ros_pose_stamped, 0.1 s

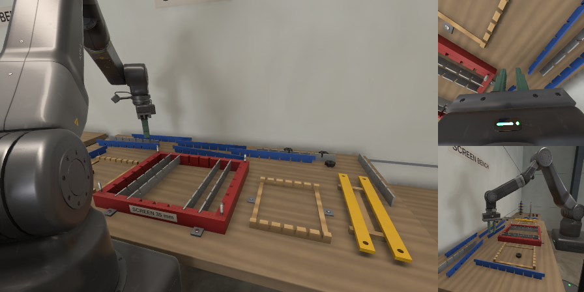R 600 248 97, -1 -1 -100, 75 66 -1, 20. Base. Camera -61 -279 345, 88 30 -36, 31 -95 -2
pose: {position: {x: 0.5996, y: 0.2479, z: 0.0975}, orientation: {x: -0.415, y: -0.910, z: 0.005, w: 0.002}}
gripper: {position: 0.0198}
base: {forward: 0.0000, left: 0.0000, turn_left: 0.000}

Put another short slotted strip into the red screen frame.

pose: {position: {x: 0.6448, y: 0.3032, z: 0.0961}, orientation: {x: -0.549, y: -0.836, z: 0.002, w: 0.000}}
base: {forward: -0.0001, left: -0.0001, turn_left: 0.000}
